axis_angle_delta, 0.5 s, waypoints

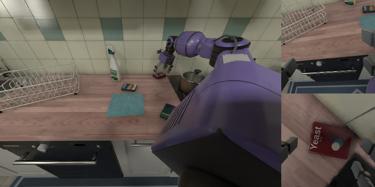R 394 -820 55, 28 -16 -95, -51 -86 -1, 118. L 504 40 248, 53 -67 -52, -80 -60 -3, 128. Camera 169 -76 380, 40 -70 -59, -87 -49 0

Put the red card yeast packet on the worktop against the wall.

right position: 0.0 -0.2 -0.5; rotation: -0.65 0.40 -0.64 0.3
left position: 0.0 0.0 0.0
